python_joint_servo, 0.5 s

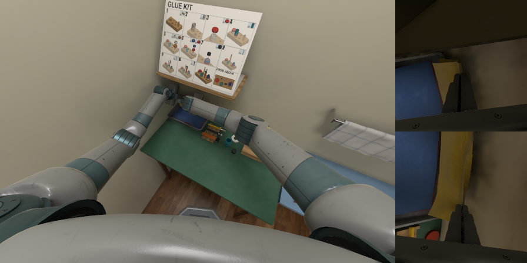R joints 60 -6 -81 52 10 -72 1, 828 46 144, 71 -21 -67, 62 -26 74, 2. L joints 43 15 -28 60 33 -47 82, 895 203 144, 70 -24 -67, 62 -26 74, 2. Torso joints 855. Base. Head 6 54. Camera 130 9 799, 58 6 -81, 10 -100 0
right.servo_j([1.044, -0.103, -1.412, 0.900, 0.170, -1.254, 0.018])
right.gripper.move(0.002)
left.servo_j([0.757, 0.266, -0.486, 1.047, 0.584, -0.829, 1.431])
left.gripper.move(0.002)
torso.move(0.855)
base.move(0.000, 0.000, 0.000)
head.move(0.099, 0.947)

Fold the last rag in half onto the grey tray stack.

right.servo_j([1.047, -0.119, -1.410, 0.846, 0.170, -1.217, 0.010])
right.gripper.move(0.003)
left.servo_j([0.777, 0.250, -0.487, 0.991, 0.590, -0.802, 1.410])
left.gripper.move(0.003)
